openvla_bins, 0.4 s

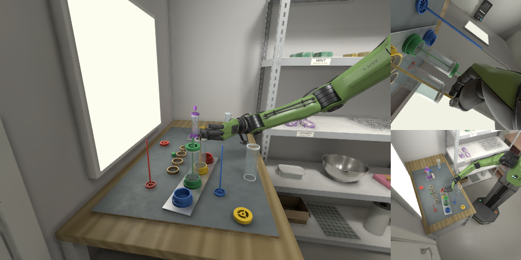R 26 7 673, -97 -6 23, -24 27 -93, 2, tips 15 39 125, 24 55 126, 6 56 126, -10 42 59. Base. Camera 412, 0 -95 -32

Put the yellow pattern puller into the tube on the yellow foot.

128 132 130 128 131 128 0 128 128 128 128 128 128 128 128 128 128 128 128 128 128 128
